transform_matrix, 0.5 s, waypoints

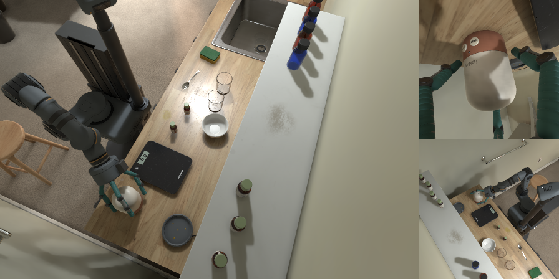R 398 428 55, 43 63 -65, -90 22 -38, 127. Camera 415 725 959, -39 -14 -91, -39 92 3
matrix: 0.100 -0.898 0.429 0.398 -0.745 0.218 0.630 0.428 -0.659 -0.382 -0.648 0.055; gripper: 0.127

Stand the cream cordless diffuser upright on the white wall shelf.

matrix: 0.100 -0.898 0.429 0.398 -0.745 0.218 0.631 0.429 -0.660 -0.383 -0.647 0.056; gripper: 0.095
